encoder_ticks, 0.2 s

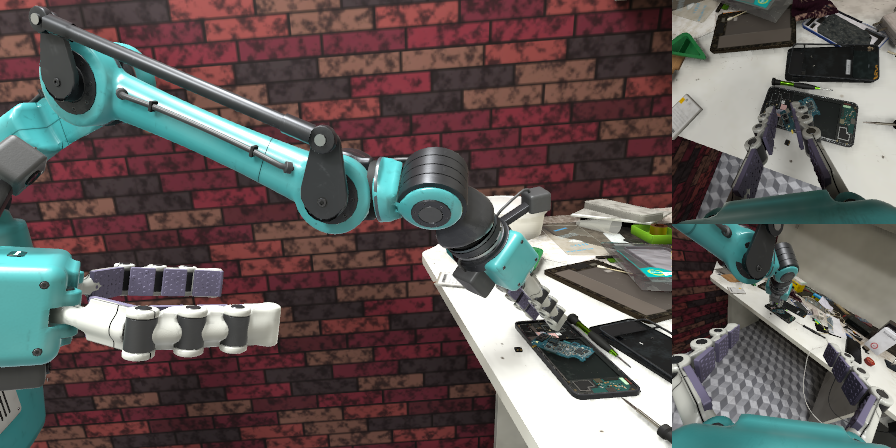R joints 22 19 160 69 52 95, 550 -188 198, 84 45 -29, 50 -85 14, 116. L joints -18 68 114 -32 60 53, 879 20 51, 61 28 -74, 43 -90 2, 23. Torso joints 59. Camera 624 -467 332, -1 96 -28, 100 -1 -7
2301,2259,3865,2828,2642,3131,116,1841,2823,3348,1688,2731,2653,23,59

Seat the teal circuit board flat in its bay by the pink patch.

2301,2259,3865,2827,2642,3132,116,1883,2756,3398,1839,2627,2378,27,59
